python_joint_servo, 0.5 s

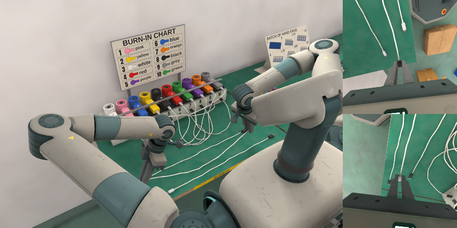R joints 112 51 -122 135 -97 92 -16, 449 -345 896, 6 -38 -92, 99 13 1, 12. L joints 106 30 -113 131 -90 93 0, 453 206 898, 6 38 -92, -99 14 -1, 16. Torso joints 644. Base. Camera -98 348 1657, 70 -36 -62, -49 -87 -5
right.servo_j([1.952, 0.886, -2.128, 2.362, -1.700, 1.598, -0.273])
right.gripper.move(0.012)
left.servo_j([1.847, 0.521, -1.970, 2.285, -1.566, 1.619, 0.001])
left.gripper.move(0.016)
torso.move(0.644)
base.move(0.000, 0.000, 0.000)

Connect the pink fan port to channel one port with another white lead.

right.servo_j([1.983, 0.689, -2.029, 2.282, -1.627, 1.582, -0.448])
right.gripper.move(0.000)
left.servo_j([1.921, 0.619, -1.938, 2.237, -1.647, 1.626, -0.511])
left.gripper.move(0.000)
